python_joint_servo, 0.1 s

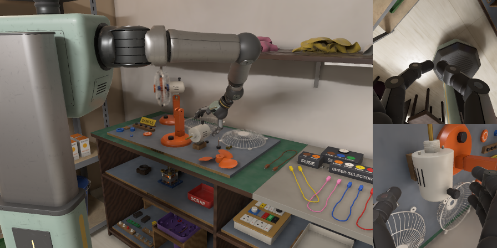R joints 88 68 -116 82 -31 30 54, 591 -383 929, 32 56 -77, 38 67 64, 100, tips 0 -60 145, 23 58 147, 0 58 147, -23 58 147. L joints -43 120 18 121 -54 5 -117, 409 395 964, -1 0 -100, 25 -97 -1, 3, tips 0 11 145, 23 -103 129, 0 -9 146, -23 -103 129. Torso joints 809. Base. Camera -724 -541 1369, 93 18 -31, 18 -98 -2
right.servo_j([1.537, 1.191, -2.031, 1.437, -0.535, 0.519, 0.941])
right.gripper.move(0.100)
right.move_thumb(0.000, -0.060, 0.145)
right.move_index(0.023, 0.058, 0.147)
right.move_middle(0.000, 0.058, 0.147)
right.move_ring(-0.023, 0.058, 0.147)
left.servo_j([-0.759, 2.103, 0.313, 2.106, -0.948, 0.080, -2.043])
left.gripper.move(0.003)
left.move_thumb(0.000, 0.011, 0.145)
left.move_index(0.023, -0.103, 0.129)
left.move_middle(0.000, -0.009, 0.146)
left.move_ring(-0.023, -0.103, 0.129)
torso.move(0.809)
base.move(0.000, 0.000, 0.000)

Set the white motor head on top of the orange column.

right.servo_j([1.522, 1.179, -2.027, 1.432, -0.521, 0.513, 0.947])
left.move_thumb(0.000, 0.012, 0.145)
left.move_index(0.023, -0.102, 0.129)
left.move_ring(-0.023, -0.102, 0.129)
